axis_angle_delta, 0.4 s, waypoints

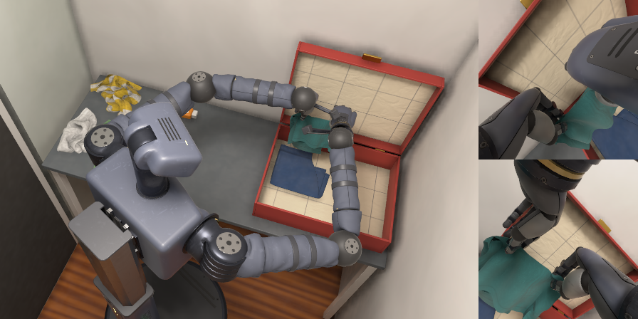R 705 -143 311, 39 13 -91, 79 46 40, 3, tips 15 37 125, 20 55 127, 3 55 126, -13 48 122, -28 49 109. L 660 -44 310, 1 9 -100, -95 -30 -4, 1, tips 16 -32 123, 21 -49 125, 2 -46 125, -13 -47 121, -28 -49 109. Base. Camera -253 -478 1484, 44 33 -83, 68 -73 7

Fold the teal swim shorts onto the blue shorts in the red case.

right position: 2.5 1.2 -4.4; rotation: -0.26 -0.81 -0.52 0.3; gripper: 0.0; thumb: 0.4 3.4 -1.6; index: -0.1 -2.3 -1.0; middle: 0.1 -1.1 -0.6; ring: 0.0 0.0 0.0; little: 0.0 0.1 0.0
left position: 2.5 1.3 -4.5; rotation: 0.32 -0.18 0.93 0.7; gripper: 0.0; thumb: 0.3 -3.0 -1.3; index: -0.2 1.9 -0.9; middle: 0.2 0.8 -0.5; ring: 0.0 0.0 0.0; little: 0.0 0.0 0.0
base: 0.0 0.0 0.0
